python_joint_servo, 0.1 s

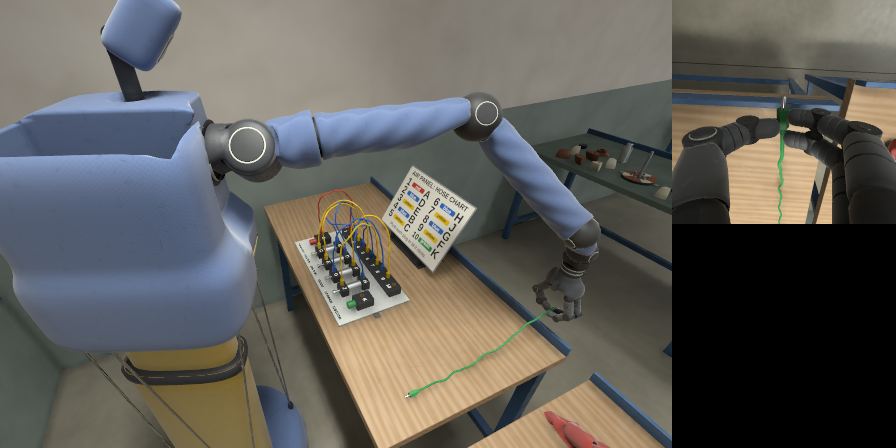R joints -36 101 -80 62 32 34 -89, 13 -1143 957, -1 1 -100, -94 -35 0, 5, tips 0 -16 158, 15 12 159, -15 10 160. Torso joints 925. Base. Camera -716 -431 1847, 82 -1 -57, -3 -100 -2
arm.servo_j([-0.635, 1.770, -1.389, 1.083, 0.554, 0.594, -1.557])
arm.gripper.move(0.005)
arm.move_thumb(0.000, -0.016, 0.158)
arm.move_index(0.015, 0.012, 0.159)
arm.move_middle(-0.015, 0.010, 0.160)
torso.move(0.925)
base.move(0.000, 0.000, 0.000)

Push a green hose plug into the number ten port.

arm.servo_j([-0.646, 1.671, -1.245, 0.930, 0.404, 0.670, -1.638])
arm.gripper.move(0.000)
arm.move_thumb(0.000, -0.009, 0.153)
arm.move_index(0.015, 0.007, 0.156)
arm.move_middle(-0.015, 0.004, 0.156)
